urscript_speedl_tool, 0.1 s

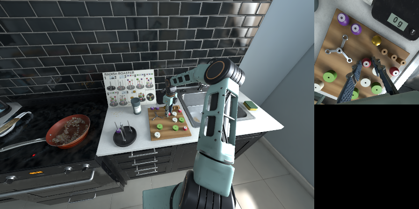R 91 634 607, 0 100 0, 60 0 80, 39. Base. Camera 670, 0 67 74, 100 0 0

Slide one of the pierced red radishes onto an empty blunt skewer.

speedl(in_tool([0.000, 0.000, 0.000, 0.00, 0.00, 0.00]), a=5)
rq_move(211)
set_base([0.000, 0.000, 0.00])
